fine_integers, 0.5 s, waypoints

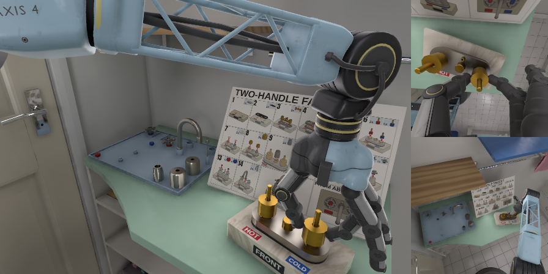R 642 -335 926, 1 0 -100, 10 -100 0, 33, tips 0 -29 176, 30 104 172, 0 27 178, -30 95 176. Camera 249 -393 1250, 72 56 -40, 61 -79 -1
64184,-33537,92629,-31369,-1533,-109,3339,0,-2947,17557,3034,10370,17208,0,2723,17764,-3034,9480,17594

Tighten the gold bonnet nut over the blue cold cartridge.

64156,-33521,92702,-29157,11726,-113,1888,0,-2253,17377,3034,9539,17561,0,1449,17369,-3034,9413,17595
